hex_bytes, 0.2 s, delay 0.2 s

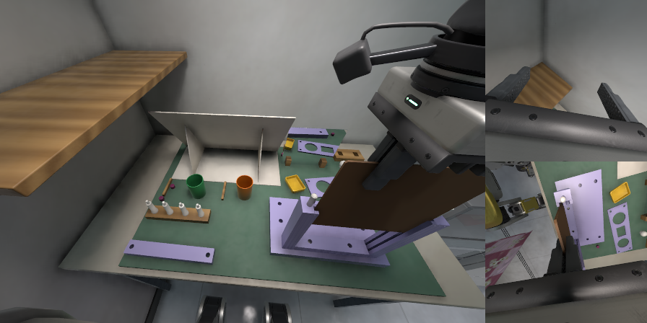R 177 174 136, 0 100 -1, 10 1 100, 2. L -168 -231 427, -44 45 77, 87 0 50, 110. Base. Head 5 46. Camera 510, 0 72 69, 100 0 0

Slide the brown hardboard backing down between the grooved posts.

80380495B800800800FFB800800800800800800000800800800800800
